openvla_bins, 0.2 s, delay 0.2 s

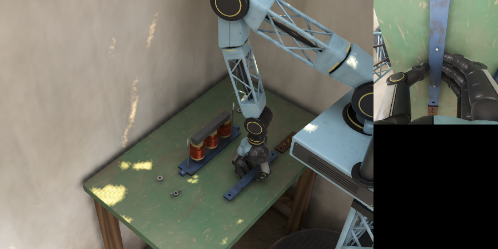R 249 184 1872, 1 72 70, -74 -47 49, 27, tips 0 -26 175, 30 24 178, 0 24 178, -30 24 178. Camera 2269, -1 -71 -70

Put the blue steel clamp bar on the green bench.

128 127 127 128 128 128 51 128 127 128 128 129 128 128 129 128 128 129 128
